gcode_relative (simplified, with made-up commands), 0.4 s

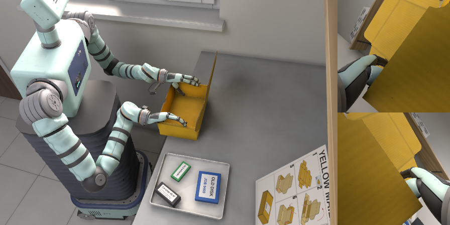R 467 -125 56, 69 -24 -68, 68 -8 73, 81, tips 26 -4 103, 18 89 104, 4 90 105. L 517 96 58, 72 -7 -69, -66 23 -72, 81, tips 26 5 103, 18 -89 104, 3 -90 105. Base. Camera 568 -804 952, -12 64 -76, 99 7 -9

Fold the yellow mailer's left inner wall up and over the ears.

T1 G91 G1 X-0.2 Y-1.1 Z-0.5 A-0.5 B0.1 C-0.5 S80.0
T1 M100 (thumb) -6.5 2.1 -0.4
T2 G91 G1 X0.9 Y1.6 Z-0.3 A0.5 B0.0 C0.3 S80.6
T2 M100 (thumb) -5.8 -2.3 -0.4
